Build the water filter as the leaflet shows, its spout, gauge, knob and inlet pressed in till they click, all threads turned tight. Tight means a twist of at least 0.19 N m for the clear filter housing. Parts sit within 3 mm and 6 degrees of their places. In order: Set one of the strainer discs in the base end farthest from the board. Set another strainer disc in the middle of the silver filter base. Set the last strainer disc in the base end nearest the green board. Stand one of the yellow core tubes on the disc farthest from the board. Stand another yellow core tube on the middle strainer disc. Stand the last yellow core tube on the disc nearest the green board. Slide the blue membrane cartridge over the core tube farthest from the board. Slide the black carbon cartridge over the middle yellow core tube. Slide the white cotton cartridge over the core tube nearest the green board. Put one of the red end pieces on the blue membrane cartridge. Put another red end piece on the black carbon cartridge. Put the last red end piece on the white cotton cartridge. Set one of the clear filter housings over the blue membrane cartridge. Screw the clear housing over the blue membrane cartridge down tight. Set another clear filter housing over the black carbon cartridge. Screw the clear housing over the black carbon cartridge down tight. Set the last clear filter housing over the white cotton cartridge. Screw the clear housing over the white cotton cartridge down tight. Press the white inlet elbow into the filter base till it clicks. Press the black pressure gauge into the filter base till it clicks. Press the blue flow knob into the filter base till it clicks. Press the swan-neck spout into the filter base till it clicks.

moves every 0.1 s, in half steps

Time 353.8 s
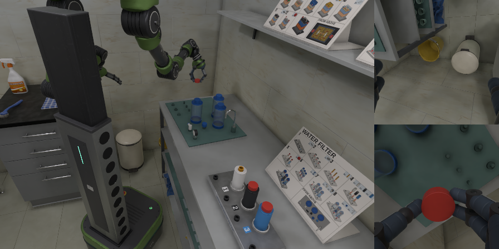C534 R524656627500600499404500529030t500477645i512524646m488524646e476610550 L378659600535590526407537493126t500575645i512426647m488426647e342624506

R498490480 B457481500
B459481500
B468485500
B483492500
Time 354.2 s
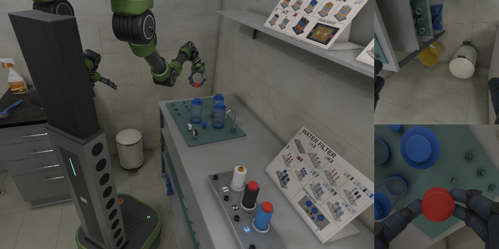C534 R521653604500600501404500529030t500477645i512524646m488523646e475610532 L375657576535590528408538494126t500575645i512426647m488426647e340624488

hold
hold
hold
hold
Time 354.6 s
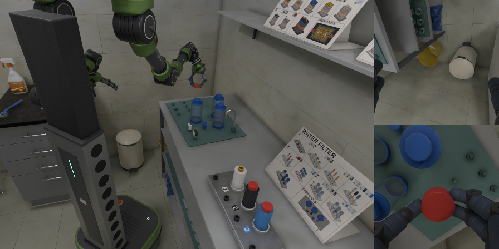C534 R522656608500600499404500529030t500477645i512524646m488523646e475610531 L376658580534590527407537493126t500575645i512426647m488426647e340624488

hold
hold
hold
hold
